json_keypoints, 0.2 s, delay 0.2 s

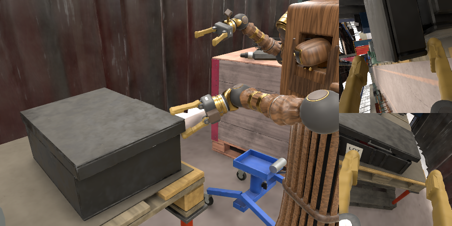R 332 -427 403, 92 31 -25, 37 -90 22, 100. L 565 -32 199, 93 -12 -36, -37 -19 -91, 90. Camera 772 755 554, -20 -91 -37, -97 23 -5
{"right": {"points": [221.8, -464.5, 432.9, 309.6, -372.8, 389.5, 353.8, -481.2, 416.0]}, "left": {"points": [454.1, -17.3, 242.0, 544.6, -42.8, 149.4, 585.9, -21.4, 249.3]}}

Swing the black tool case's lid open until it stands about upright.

{"right": {"points": [221.5, -464.5, 432.6, 309.3, -372.7, 389.6, 353.6, -481.1, 416.0]}, "left": {"points": [456.9, -15.8, 231.4, 543.6, -43.5, 135.8, 588.8, -19.7, 233.1]}}
